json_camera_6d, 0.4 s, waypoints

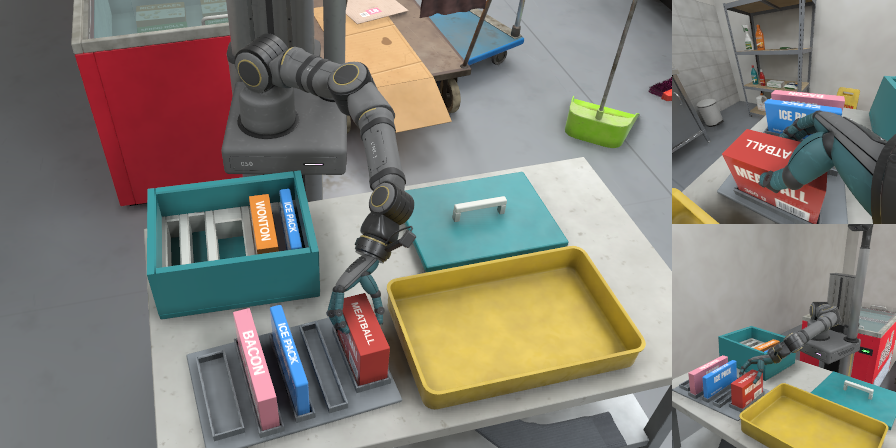R 44 170 1204, 23 97 -1, -95 22 -22, 48, tips 13 8 105, 18 68 105, 3 69 105. Base. Camera 1072, 0 -71 -71
{"arm": {"position": [0.044, 0.170, 1.204], "rotation": [0.211, -0.060, -0.976, -0.950, 0.221, -0.219], "gripper": 0.048, "thumb": [0.013, 0.008, 0.105], "index": [0.018, 0.068, 0.105], "middle": [0.003, 0.069, 0.105]}, "base": [0.000, 0.000, 0.000]}

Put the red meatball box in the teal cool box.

{"arm": {"position": [0.043, 0.146, 1.179], "rotation": [0.205, -0.059, -0.977, -0.953, 0.216, -0.213], "gripper": 0.033, "thumb": [0.014, 0.022, 0.103], "index": [0.018, 0.060, 0.104], "middle": [0.003, 0.064, 0.105]}, "base": [0.000, 0.000, 0.000]}
